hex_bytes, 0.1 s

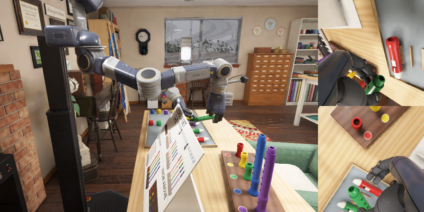R 268 298 875, 3 64 77, -5 77 -63, 53, tips 15 13 124, 24 81 125, 6 81 126, -10 40 66, -21 39 60. L 182 366 966, 86 51 -2, 31 -49 81, 17, tips 15 -31 124, 24 -62 125, 7 -63 125, -10 -43 56, -22 -42 51. Base. Camera 496, 0 29 96, 100 1 0

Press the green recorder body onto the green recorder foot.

800800800800800800727800800800800800800800800800800800800800800800800800800800800800F8F800800800800800800800800800800800800800800800800800800
